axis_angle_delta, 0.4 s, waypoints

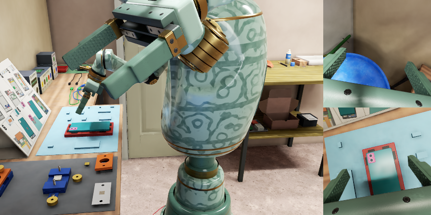R 473 -121 117, 49 8 -87, 16 -99 0, 110. L 203 610 451, 70 52 -50, 61 -79 2, 110. Base. Camera 113 918 531, 4 -93 -37, -100 -4 1

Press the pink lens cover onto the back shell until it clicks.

done
